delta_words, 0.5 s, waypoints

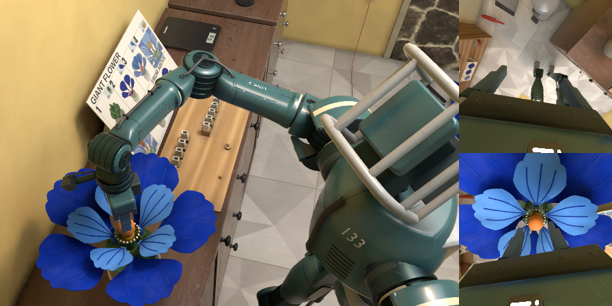R -181 933 579, 0 100 0, -39 0 92, 48. L 13 944 220, 0 100 0, -21 0 98, 110. Base. Camera 1242, 4 78 63, 100 -5 0

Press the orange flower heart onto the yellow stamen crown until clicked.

R right 34 up 90 near 3 tipaway 0 B500500500
